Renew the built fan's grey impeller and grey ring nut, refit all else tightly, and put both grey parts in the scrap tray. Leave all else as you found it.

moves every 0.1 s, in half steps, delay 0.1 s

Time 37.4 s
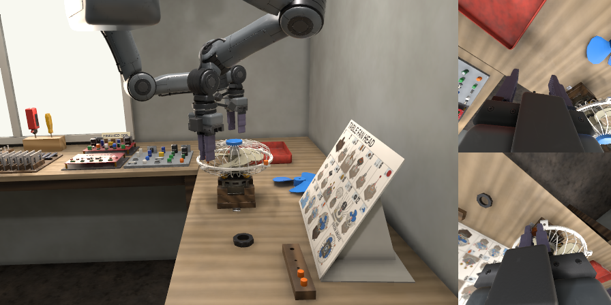C515 R485576501500600500426500567012e543480463 L505577610500600500550500414064e423527571

R553528415500488500500e514472377
R554530413502488501500e495478360
R554530413502486501500e478484349
R555532409500486500500e462484352
R559532410500486500500e457476373
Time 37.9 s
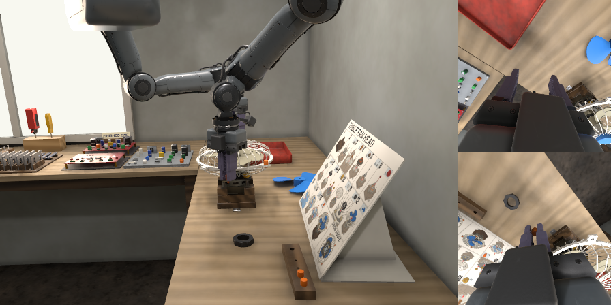C515 R500584477500600500419500558012e540474425 L505577610500600500550500414064e423527571

R556532411500486500500e456472391
R556532411500486500500e454474407
R556530411500486500500
R556530411500486500500
R556532411500486500500
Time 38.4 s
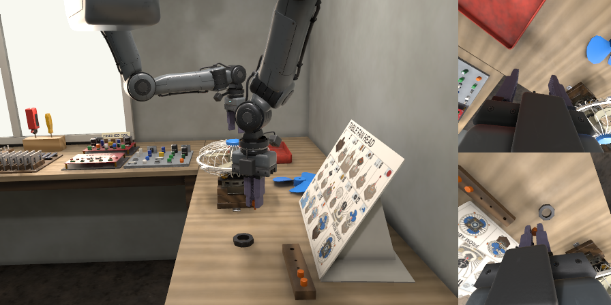C515 R515593452500600499412500547012e529467402 L505577610500600500550500414064e423527571

R554532413500486500500e469488461
R553530415500486500500e475488469
R550530418500488500500
R547530432501490498500
R535530445501492498500
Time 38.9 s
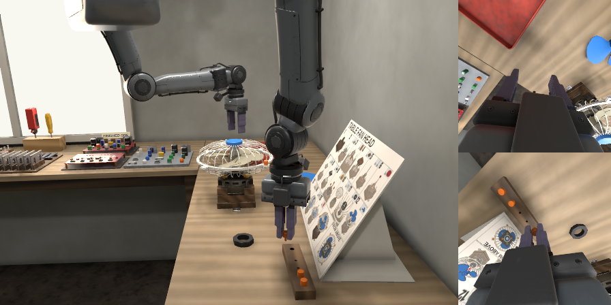C515 R530602430500600500407500537012e524464396 L505577610500600500550500414064e423527571

R521526466500494500500
R511522482
R506516493
R500508500
R498504501
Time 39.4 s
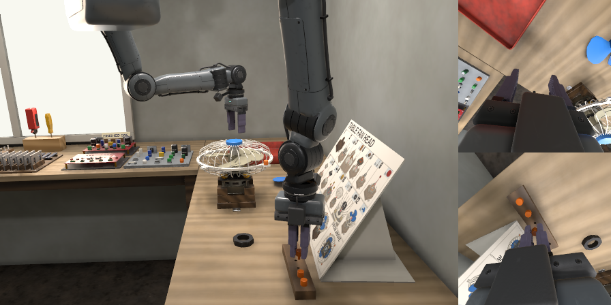C515 R533607425500600500406500534012e524467397 L505577610500600500550500414064e423527571

hold
R500500500
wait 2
R500502500
R501506498
R499510498
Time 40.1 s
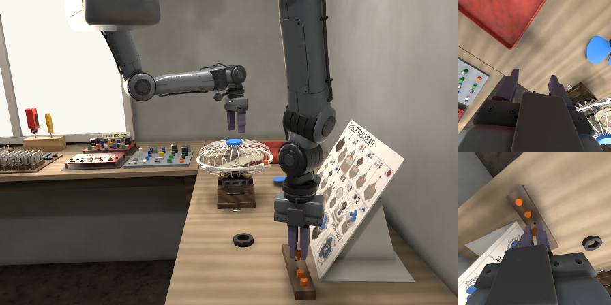C515 R533607424500600500406500534012e525467398 L505577610500600500550500414064e423527571

R499512498
R501512498
R500510500
R500510500
R500510500502500499500
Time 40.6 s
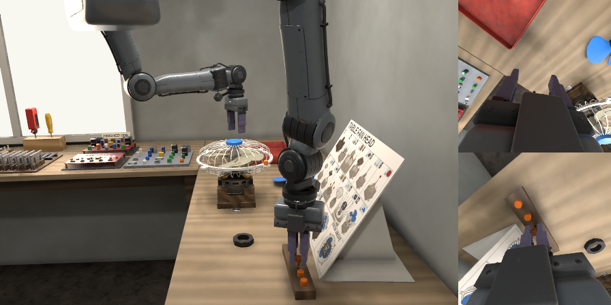C515 R533611424500600500406500534012e525470399 L505577610500600500550500414064e423527571

R500510500
R498510499500500500500
R500510500
R500510500
R500508500
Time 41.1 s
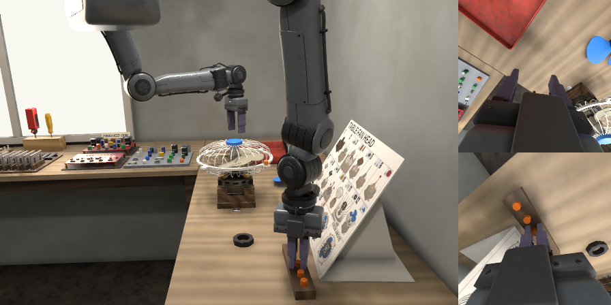C515 R533613424500600500406500534012e526472401 L505577610500600500550500414064e423527571

hold
R500502500
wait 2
R500500500500500500510
R500500500500500500508
hold
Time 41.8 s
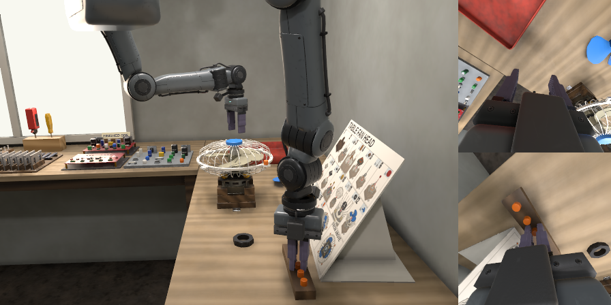C515 R533614424500600500406500534013e526472401 L505577610500600500550500414064e423527571

hold
hold
R500490500
R499478502500498500500
R499468512500494500500
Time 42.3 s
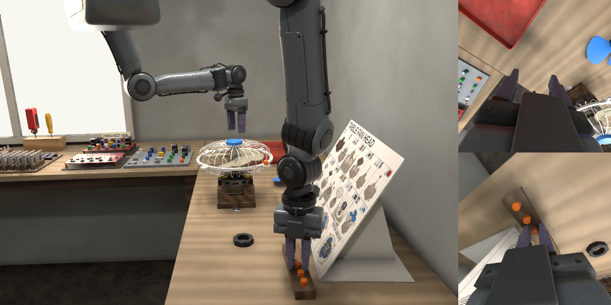C515 R533612424500600500406500534020e525470400 L505577610500600500550500414064e423527571

R498464531500488500503
R496464553500480500500
R494464571500474500500
R490462584500468500500e521496522
R490460593500464500500e529496532
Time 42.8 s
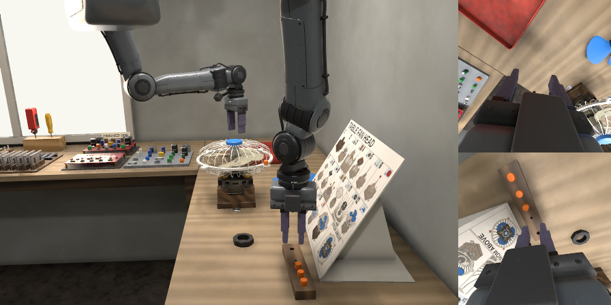C515 R531601440500600500401500514023e527467400 L505577610500600500550500414064e423527571

R491460597500464500500e531502539
R491462599499464502500
R491462599499462502500
R491460599500462500500
R491460599500462500500
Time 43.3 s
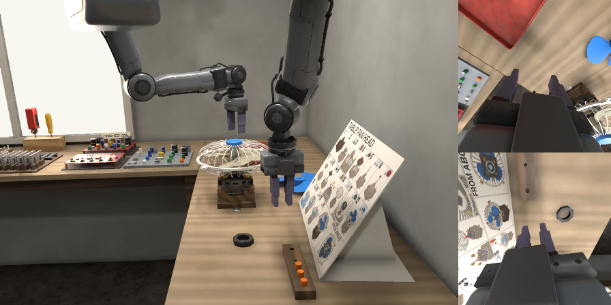C515 R528590467500600500402500478023e536468413 L505577610500600500550500414064e423527571

R489460598500464500500
R491460599500464500500
R491462599499462502500
R492464595498464501500
R491464591498466499500e526490592
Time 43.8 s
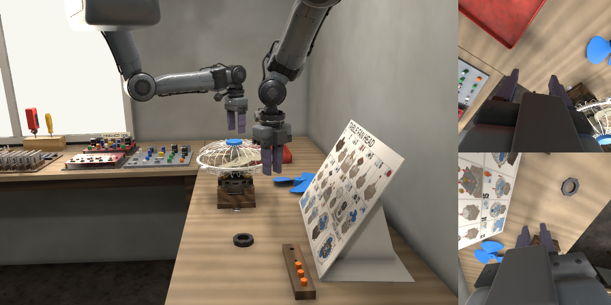C515 R526580493500600500416500446023e545468435 L505577610500600500550500414064e423527571

R491472582500468500500
R492482568500474500500
R495496544500484500500
R498508524500490500500
R500510508
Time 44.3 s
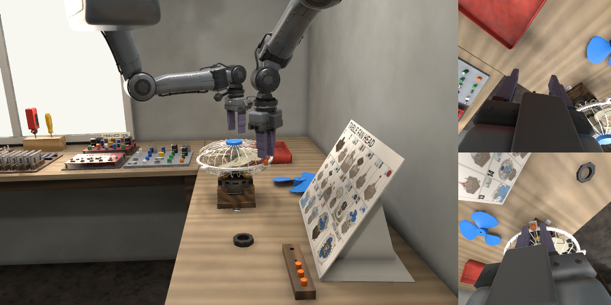C515 R524576509500600499429500429023e547468451 L505577610500600500550500414064e423527571

R499508502
hold
hold
hold
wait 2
R500510500
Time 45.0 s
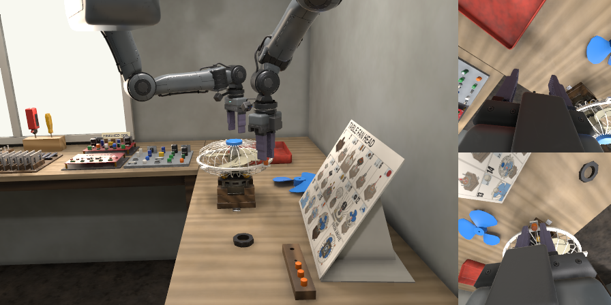C515 R524577509500600500429500429023e547468451 L505577610500600500550500414064e423527571

R502518501
R502520501502500501500
R500518500
R501514498
R500508500
